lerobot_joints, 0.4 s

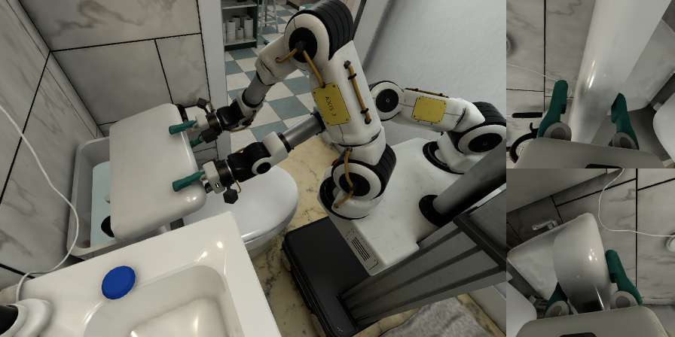R joints -56 74 41 52 -43 -12 89, 209 544 331, -1 98 -20, 0 20 98, 42. L joints 31 30 7 120 73 -68 60, 382 517 340, 1 97 -24, 1 -24 -97, 64. Torso joints 442. Camera -131 523 783, 59 -27 -77, -39 -92 3
{"right_j1.pos": -56.2, "right_j2.pos": 73.9, "right_j3.pos": 41.3, "right_j4.pos": 52.0, "right_j5.pos": -42.7, "right_j6.pos": -12.1, "right_j7.pos": 89.0, "right_grip.pos": 59, "left_j1.pos": 31.1, "left_j2.pos": 29.8, "left_j3.pos": 6.7, "left_j4.pos": 119.8, "left_j5.pos": 73.2, "left_j6.pos": -67.9, "left_j7.pos": 59.6, "left_grip.pos": 89, "t1.pos": 442.4}

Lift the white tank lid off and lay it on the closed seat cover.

{"right_j1.pos": -56.0, "right_j2.pos": 73.2, "right_j3.pos": 42.3, "right_j4.pos": 51.4, "right_j5.pos": -43.8, "right_j6.pos": -8.0, "right_j7.pos": 89.7, "right_grip.pos": 45, "left_j1.pos": 32.1, "left_j2.pos": 35.6, "left_j3.pos": 5.5, "left_j4.pos": 110.7, "left_j5.pos": 72.1, "left_j6.pos": -65.3, "left_j7.pos": 56.5, "left_grip.pos": 89, "t1.pos": 442.7}
